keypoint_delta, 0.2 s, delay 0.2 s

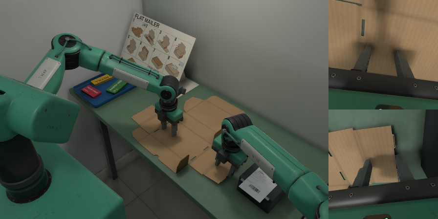R 188 801 625, -6 100 7, 67 9 -73, 48. L -2 811 825, 0 100 0, 68 0 -73, 46. Base. Camera 826, -2 65 76, 100 3 0

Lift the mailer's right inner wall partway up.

R491476511502499498496500505 L500514501498499500504500494
